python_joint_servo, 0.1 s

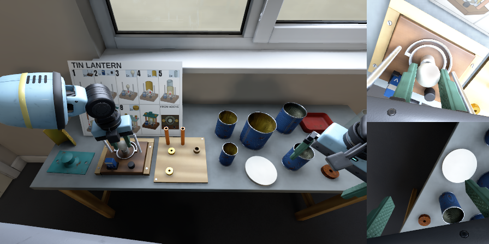R joints 118 69 -89 130 -91 90 -74, 392 -296 206, 1 0 -100, 70 71 1, 110. L joints 120 48 -115 103 86 -67 -104, 491 258 79, -1 -1 -100, 34 -94 1, 33. Torso joints 384. Base. Head 6 50. Camera 199 8 583, 64 7 -77, 11 -99 0
right.servo_j([2.055, 1.201, -1.557, 2.269, -1.581, 1.565, -1.292])
right.gripper.move(0.110)
left.servo_j([2.101, 0.830, -2.003, 1.806, 1.508, -1.165, -1.814])
left.gripper.move(0.033)
torso.move(0.384)
base.move(0.000, 0.000, 0.000)
head.move(0.107, 0.871)

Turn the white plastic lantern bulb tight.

right.servo_j([2.053, 1.201, -1.559, 2.269, -1.583, 1.563, -1.292])
left.servo_j([2.096, 0.825, -2.000, 1.801, 1.507, -1.172, -2.328])
left.gripper.move(0.027)
